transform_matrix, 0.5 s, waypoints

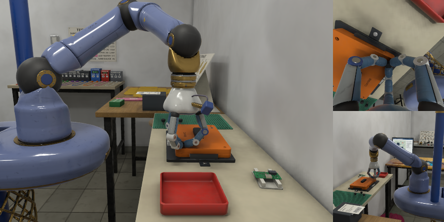R 444 -108 831, 0 0 -100, -100 0 0, 10, tips 0 -13 132, 11 6 131, -11 7 132. Base. Camera 398 -673 1047, 1 98 -22, 100 -1 1
matrix: -0.002 -1.000 0.000 0.444 -1.000 0.002 0.000 -0.108 0.000 0.000 -1.000 0.831; gripper: 0.010; thumb: 0.000 -0.013 0.132; index: 0.011 0.006 0.131; middle: -0.011 0.007 0.132
base: 0.000 0.000 0.000

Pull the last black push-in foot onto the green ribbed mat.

matrix: 0.206 -0.979 0.000 0.444 -0.979 -0.206 0.000 -0.108 0.000 0.000 -1.000 0.833; gripper: 0.000; thumb: 0.000 -0.002 0.124; index: -0.003 -0.002 0.120; middle: 0.003 -0.001 0.121
